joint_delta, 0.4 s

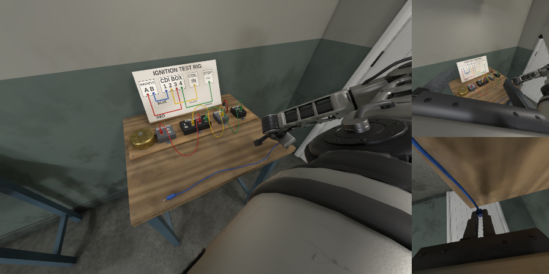R joints 47 99 -92 115 -142 81 -34, 199 -601 50, -16 -70 -70, 96 -26 4, 11. L joints 90 55 -18 141 -84 72 36, 279 92 546, 60 -78 -18, -80 -58 -17, 110. Torso joints 444. Base. Head -40 45. Camera 102 -53 499, 54 -46 -71, -65 -76 0

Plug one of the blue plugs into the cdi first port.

R607572517662467539699489 L503498498498500501500500 T499 B500500500 E500500
